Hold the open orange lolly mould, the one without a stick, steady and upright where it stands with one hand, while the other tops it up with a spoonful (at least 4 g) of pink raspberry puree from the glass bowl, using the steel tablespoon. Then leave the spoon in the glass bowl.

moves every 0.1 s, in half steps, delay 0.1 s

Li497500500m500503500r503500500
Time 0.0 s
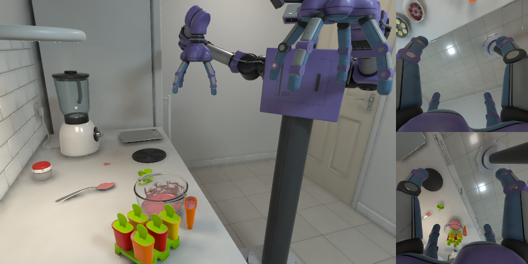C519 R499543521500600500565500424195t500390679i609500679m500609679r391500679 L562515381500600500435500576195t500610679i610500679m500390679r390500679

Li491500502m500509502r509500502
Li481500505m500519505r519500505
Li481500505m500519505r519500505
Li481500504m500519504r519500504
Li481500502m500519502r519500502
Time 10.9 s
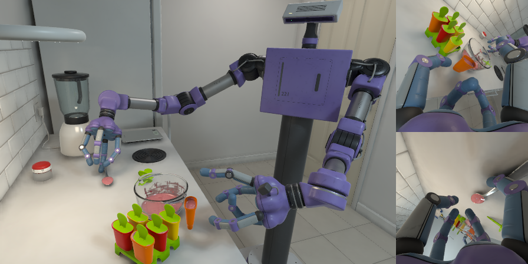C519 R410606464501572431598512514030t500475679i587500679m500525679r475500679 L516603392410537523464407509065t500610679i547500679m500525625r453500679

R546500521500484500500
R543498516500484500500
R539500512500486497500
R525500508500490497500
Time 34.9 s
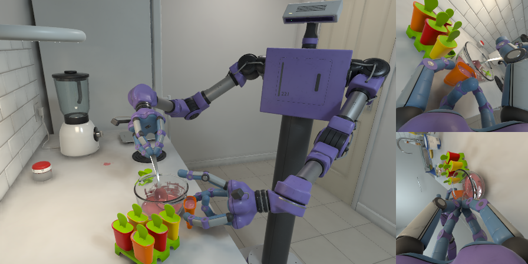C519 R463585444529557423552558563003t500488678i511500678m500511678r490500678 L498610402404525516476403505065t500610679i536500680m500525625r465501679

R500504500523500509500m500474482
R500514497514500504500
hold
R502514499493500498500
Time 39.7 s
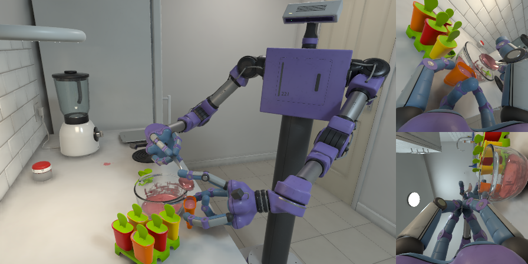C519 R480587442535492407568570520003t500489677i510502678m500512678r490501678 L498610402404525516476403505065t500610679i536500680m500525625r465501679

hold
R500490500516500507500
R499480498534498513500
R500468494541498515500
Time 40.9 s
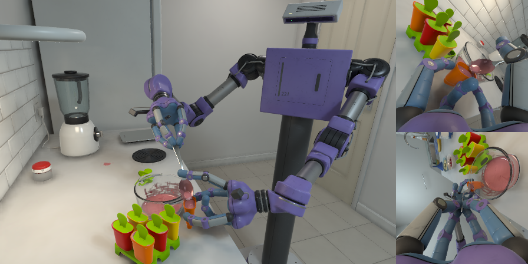C519 R483572433530553421553559560003t500490677i510502678m500512678r490501678 L498610402404525516476403505065t500610679i536500680m500525625r465501679

R511470467525500511500
R509482479516500507500
R504494489511500504500
hold
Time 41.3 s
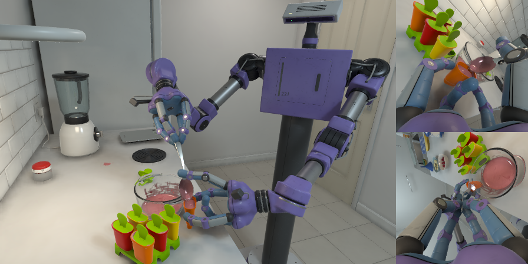C519 R485567427526566430550553569003t500490677i510502678m500512678r490501678 L498610402404525516476403505065t500610679i536500680m500525625r465501679

hold
hold
hold
hold
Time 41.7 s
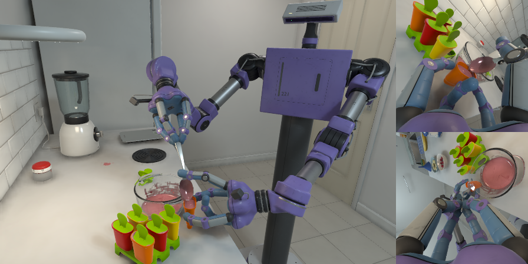C519 R485567427526568431549552570003t500490677i510502678m500512678r490501678 L498610402404525516476403505065t500610679i536500680m500525625r465501679

R500500500
hold
hold
hold
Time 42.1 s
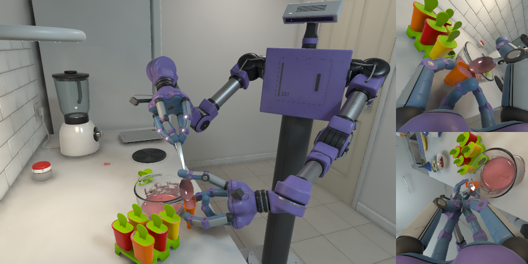C519 R485567427526568431549552570003t500490677i510502678m500512678r490501678 L498610402404525516476403505065t500610679i536500680m500525625r465501679

hold
Ri470501478r530504478
hold
hold
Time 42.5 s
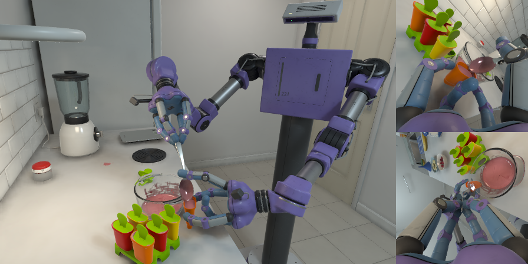C519 R485567427526568431549552570003t500490677i510502678m500512678r490501678 L498610402404525516476403505065t500610679i536500680m500525625r465501679

hold
hold
R491486521489500496500
R479474541481500493500
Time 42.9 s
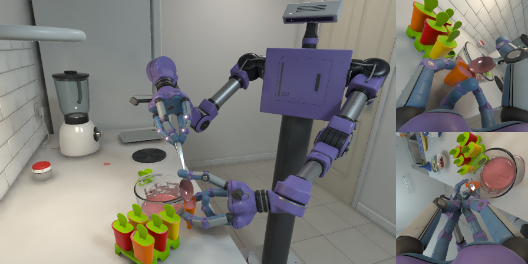C519 R486567427526567431549552569003t500490677i510502678m500512678r490501678 L498610402404525516476403505065t500610679i536500680m500525625r465501679

R455476559482500494500
R437486558489500496500
R422494560493500498500
R418504558
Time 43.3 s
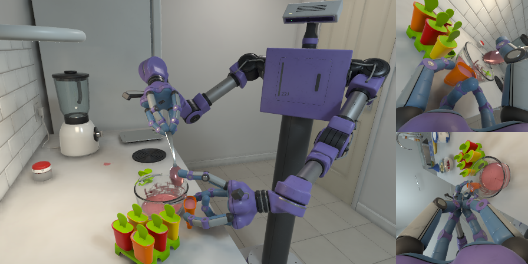C519 R475562438528559424551557564003t500490677i510502678m500512678r490501678 L498610402404525516476403505065t500610679i536500680m500525625r465501679

R431522545503500500500
R451544528510500502500t500515490
R478568508518500506500
R496582495519500507500
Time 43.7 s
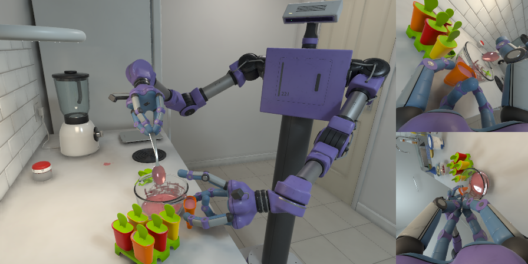C519 R462568446528562426551555566003t500490677i510502678m500512678r490501678 L498610402404525516476403505065t500610679i536500680m500525625r465501679

R505572490516500507500
R503556495511500504500
R500540497508500504500
R500530497
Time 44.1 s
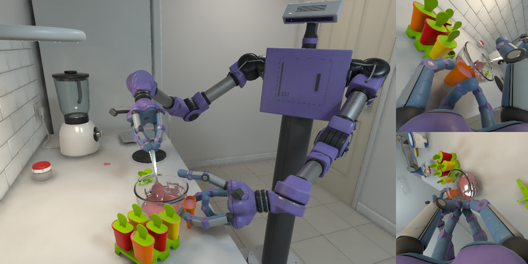C519 R463583445525570433549551571003t500490677i510502678m500512678r490501678 L498610402404525516476403505065t500610679i536500680m500525625r465501679

R502516499503500500500
R501510502499500498500
R502520496485500494500
R502536493468500490500
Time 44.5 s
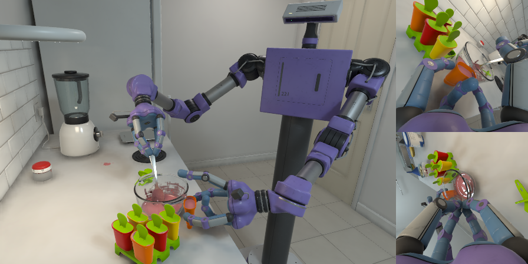C519 R463586445526570433549551571003t500490677i510502678m500512678r490501678 L498610402404525516476403505065t500610679i536500680m500525625r465501679

R505546488460500487500
R508548478457502484500
R506542482457502484500
R498528504457500484500m499477485r530505477
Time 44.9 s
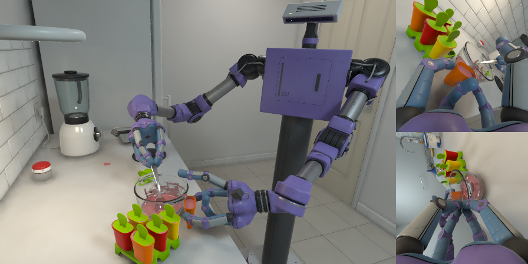C519 R465595440532547418554562556003t500490677i510502678m500512678r490501678 L498610402404525516476403505065t500610679i536500680m500525625r465501679

R492516522456500485500
R489510527456502485500
R488510526455502483500
R491496523448500481500
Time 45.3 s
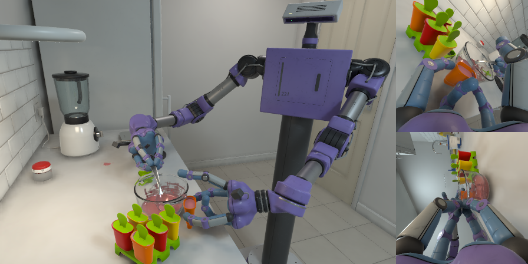C519 R463597444535517408562570536003t500490677i510502678m500512678r490502678 L498610402404525516476403505065t500610679i536500680m500525625r465501679

R493472519437500478500
R494456515438502479500
R495460510
R502476506492500496500
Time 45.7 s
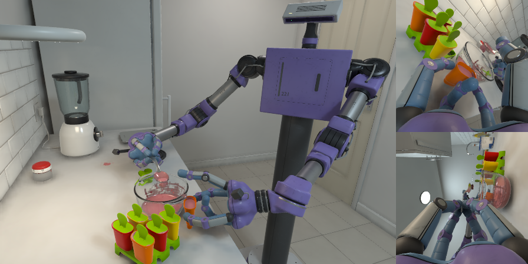C519 R461590448534476409572569509003t500490677i510502678m500512678r490502678 L498610402404525516476403505065t500610679i536500680m500525625r465501679

R521494500503498500500
R539508493507500502500
R558510485508500504500
R565506481512500505500
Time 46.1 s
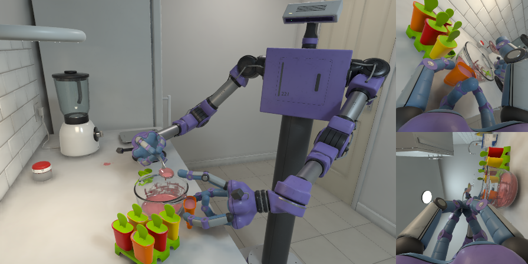C519 R467589447534478409572569510003t500490677i510502678m500512678r490502678 L498610402404525516476403505065t500610679i536500680m500525625r465501679

R564496477515500506500
R552488477518500506500
R530484486518500506500
R510484494515498506500
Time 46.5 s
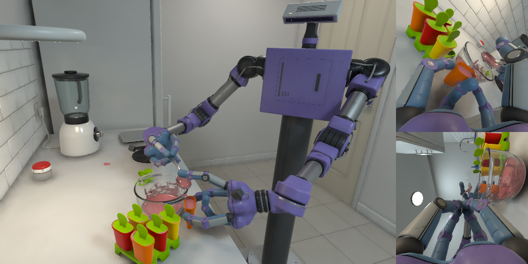C519 R479589443535490407569570518003t500490677i510502678m500512678r490502678 L498610402404525516476403505065t500610679i536500680m500525625r465501679

hold
hold
R502500499500500500500
hold
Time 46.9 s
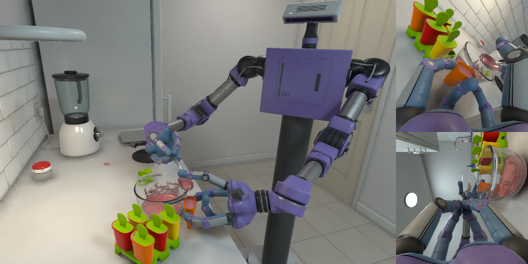C519 R479587443535495407567571522003t500490677i510502678m500512678r490502678 L498610402404525516476403505065t500610679i536500680m500525625r465501679

Rt500514491i469501477r530505477
hold
hold
hold
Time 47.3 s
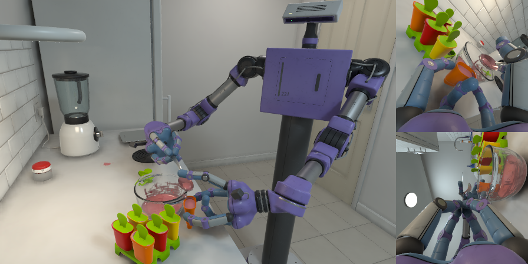C519 R480587443535495407567571522003t500490677i510502678m500512678r490502678 L498610402404525516476403505065t500610679i536500680m500525625r465501679

hold
hold
hold
hold
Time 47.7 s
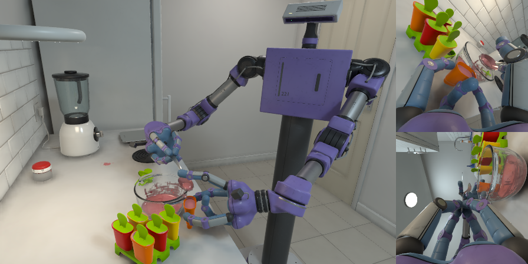C519 R480587443535495407567571522003t500490677i510502678m500512678r490502678 L498610402404525516476403505065t500610679i536500680m500525625r465501679

hold
hold
R500490497515500506500
R502482496529500510500
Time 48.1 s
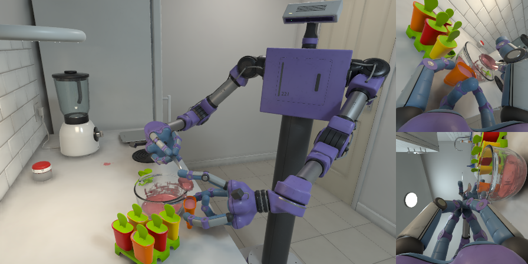C519 R480587443535496407567570523003t500490677i510502678m500512678r490502678 L498610402404525516476403505065t500610679i536500680m500525625r465501679

R504472492536500512500
R505468488537500513500
R507460481537500513500
R508456475537500513500
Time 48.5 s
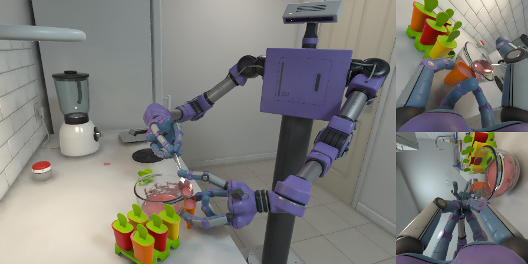C519 R481582441535523409560569540003t500490677i510502678m500512678r490502678 L498610402404525516476403505065t500610679i536500680m500525625r465501679

R508454469536500514500
R510454465536500514500
R512454461534500513500
R512458458534500513500
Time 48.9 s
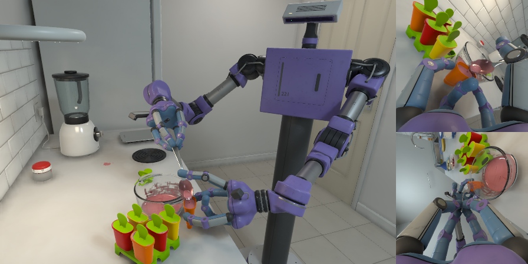C519 R483574435531548418554562557003t500490677i510502678m500512678r490502678 L498610402404525516476403505065t500610679i536500680m500525625r465501679

R513462460532500513500
R513472466526500509500
R509482477518500506500
R504492489
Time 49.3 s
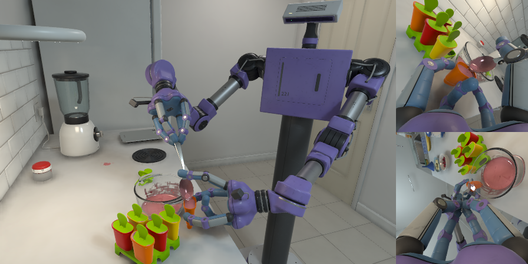C519 R485567428527565429550553568003t500490677i510502678m500512678r490502678 L498610402404525516476403505065t500610679i536500680m500525625r465501679

hold
R500500500501500502500
hold
hold
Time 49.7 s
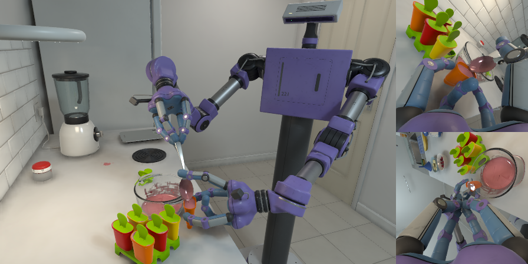C519 R485567427526568431549552570003t500490677i510502678m500512678r490502678 L498610402404525516476403505065t500610679i536500680m500525625r465501679

hold
hold
hold
Rt500513492r531506477
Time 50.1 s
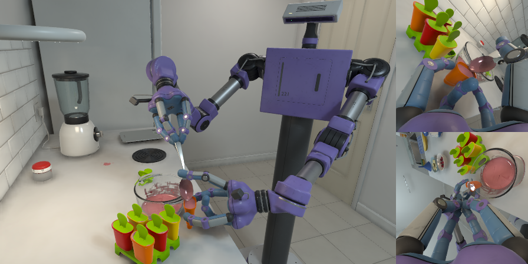C519 R485567427526568431549552570003t500490677i510502678m500512678r490502678 L498610402404525516476403505065t500610679i536500680m500525625r465501679

hold
hold
hold
hold
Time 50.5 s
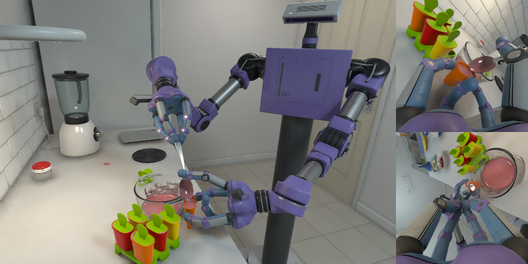C519 R485567427526568431549552570003t500490677i510502678m500513678r490502678 L498610402404525516476403505065t500610679i536500680m500525625r465501679

hold
hold
hold
hold
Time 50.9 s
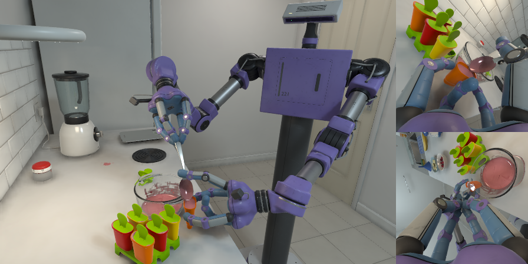C519 R485567427526568431549552570003t500490677i510502678m500513678r490502678 L498610402404525516476403505065t500610679i536500680m500525625r465501679

hold
hold
hold
hold
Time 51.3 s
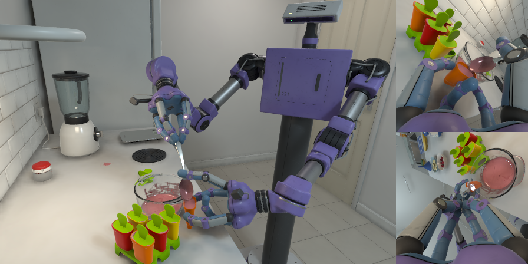C519 R485567427526568431549552570003t500490677i510502678m500513678r490502678 L498610402404525516476403505065t500610679i536500680m500525625r465501679

R496494514492500496500
R488488529482500494500
R472488544478500492500
R459492550475500492500
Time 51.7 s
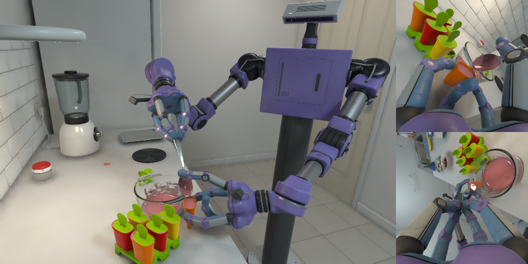C519 R484565430528562426551556566003t500490677i510502678m500513678r490502678 L498610402404525516476403505065t500610679i536500680m500525625r465501679

R442502552477500491500
R428514548481500493500
R423526542485500494500i468501476m498477486
R430536535486500493500
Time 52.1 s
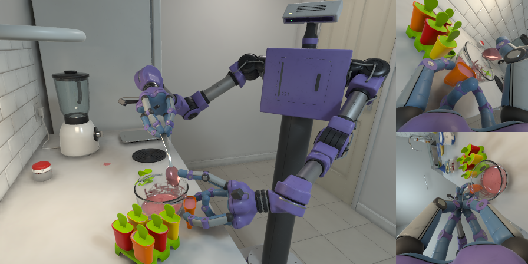C519 R471566440531549419554562558003t500490677i510502678m500513678r490502678 L498610402404525516476403505065t500610679i536500680m500525625r465501679

R456558522488500495500
R481580505492500496500
R499592496493500498500
R502592493
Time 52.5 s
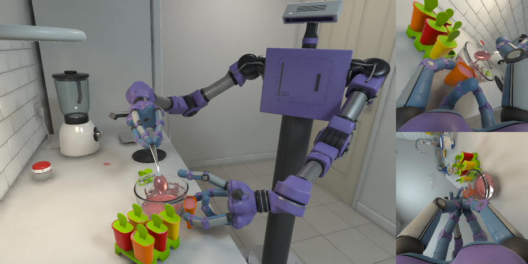C519 R463579443533542415556564553003t500490677i510502678m500513679r490502678 L498610402404525516476403505065t500610679i536500680m500525625r465501679

R502576493496502498500
R503558495
R503540497497500500500
R500530497
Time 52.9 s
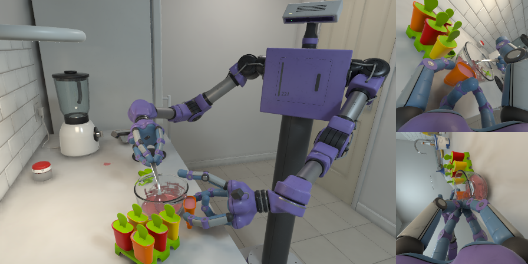C519 R464593442532540414557565551003t500490677i510502678m500513679r490502678 L498610402404525516476403505065t500610679i536500680m500525625r465501679

R500522497
R503516497
R502508499
hold
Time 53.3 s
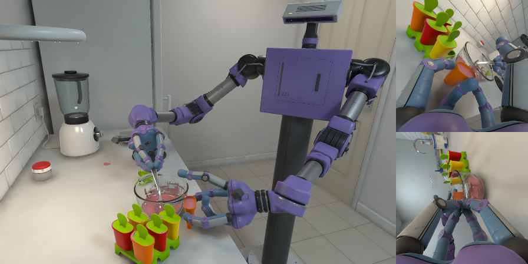C519 R464598441533539414556565551003t500490677i510502678m500513679r490502678 L498610402404525516476403505065t500610679i536500680m500525625r465501679

hold
hold
hold
hold
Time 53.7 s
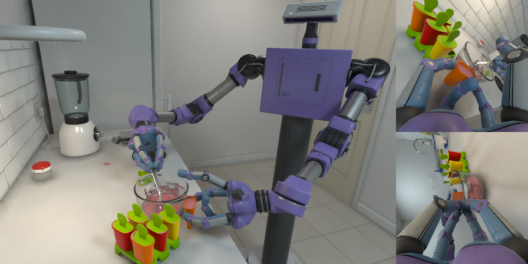C519 R464598441533539414556565551003t500490677i510502678m500513679r490502678 L498610402404525516476403505065t500610679i536500680m500525625r465501679

hold
Rt501512493m498476485r531507477 Li503500500r498500500
Li505500499r495500499
Li505500499r495500499
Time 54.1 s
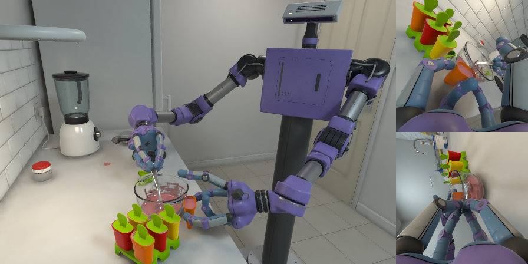C519 R464598441533539414556565551003t500490677i510502678m500513679r490502678 L498610402404525516476403505065t500610679i537500680m500525625r464501679

Li506500500r494500500
Li507500500r492500501
hold
hold
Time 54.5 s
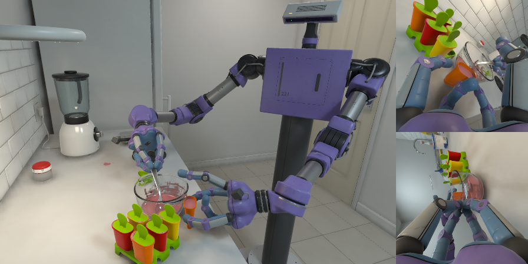C519 R464598441533539414556565551003t500490677i510502678m500513679r490502678 L498610402404525516476403505065t500610679i545500679m500525625r456501679

Lr498499500
hold
hold
Rt500506496i483501489m499488493r517503489 L502500499r499500500
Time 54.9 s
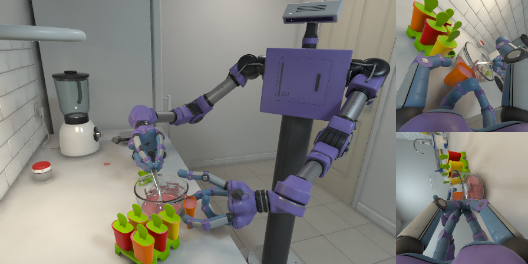C519 R464598441533539414556565551003t500490677i510502678m500513679r490502678 L498610402404525516476403505065t500610679i547500679m500525625r454500679

Rt500499500i499500500m500499500r501500500
R498502504t500498500i502500500m500502500r498500500 L505502496
R496502508t500496500i504500500m500504500r496501500 L509502492
R496502511t500490500i511500499m500509499r488501499 L514502488
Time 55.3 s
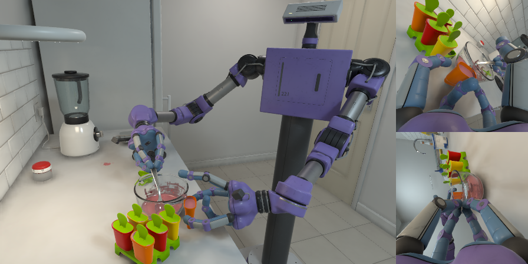C519 R464598442533539414556565551008t500487678i513502679m500515679r488501679 L499610401404525516476403505065t500610679i547500679m500525625r453500679

R496500511t500487500i512498499r486500499 L520498486
R494500518t500492500i509498500r490499500 L528494484
R492500522t500498501r496498501 L536492480
R491498523i501499501m500502501 L544484478
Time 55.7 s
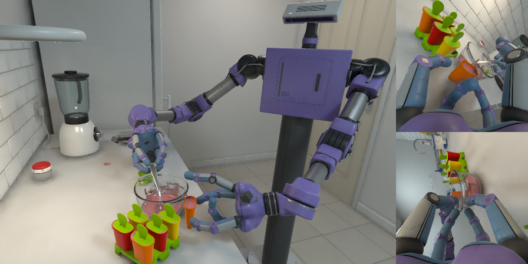C519 R463598445532539414556565551027t500476678i524501678m500523678r476501678 L503609398404525516476403504065t500610679i547500679m500525625r453500679

R492496522 L551474480
R491480523 L560464484
R492462525 L565458490
R491442526 L560456497
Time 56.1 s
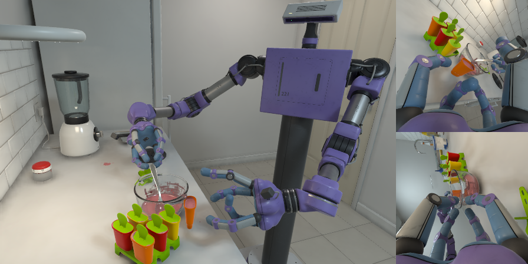C519 R461595450532539414556565551028t500477679i524500679m500524679r476500679 L515603395404525516476403505065t500610679i547500679m500525625r453500679

R491432526 L552460503
R492438522 L529472504
R496452517
R496472508
